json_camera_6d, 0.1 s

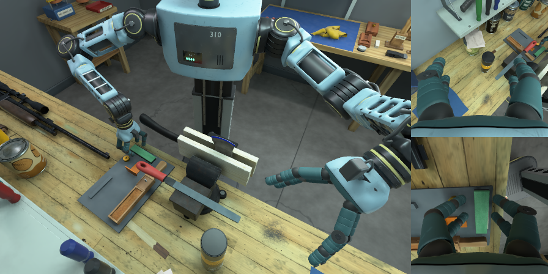R -289 39 887, 0 64 77, 56 -64 53, 44, tips 19 -30 131, 19 30 131, -19 30 131, -19 -30 131. L 152 131 365, -71 60 38, -31 -74 60, 112, tips 19 66 131, 19 -66 131, -19 -66 131, -19 66 131. Base. Camera 753, 0 -64 -77
{"right": {"position": [-0.289, 0.039, 0.887], "rotation": [-0.829, -0.431, 0.357, 0.560, -0.641, 0.526], "gripper": 0.044, "thumb": [0.019, -0.030, 0.131], "index": [0.019, 0.030, 0.131], "middle": [-0.019, 0.030, 0.131], "ring": [-0.019, -0.030, 0.131]}, "left": {"position": [0.152, 0.131, 0.365], "rotation": [-0.639, -0.311, -0.703, -0.306, -0.736, 0.604], "gripper": 0.112, "thumb": [0.019, 0.066, 0.131], "index": [0.019, -0.066, 0.131], "middle": [-0.019, -0.066, 0.131], "ring": [-0.019, 0.066, 0.131]}, "base": [0.000, 0.000, 0.000]}

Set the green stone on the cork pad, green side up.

{"right": {"position": [-0.287, 0.046, 0.902], "rotation": [-0.829, -0.431, 0.356, 0.559, -0.641, 0.525], "gripper": 0.044, "thumb": [0.019, -0.030, 0.131], "index": [0.019, 0.030, 0.131], "middle": [-0.019, 0.031, 0.131], "ring": [-0.019, -0.029, 0.131]}, "left": {"position": [0.152, 0.131, 0.365], "rotation": [-0.639, -0.312, -0.703, -0.306, -0.736, 0.604], "gripper": 0.112, "thumb": [0.019, 0.066, 0.131], "index": [0.019, -0.066, 0.131], "middle": [-0.019, -0.066, 0.131], "ring": [-0.019, 0.066, 0.131]}, "base": [0.000, 0.000, 0.000]}
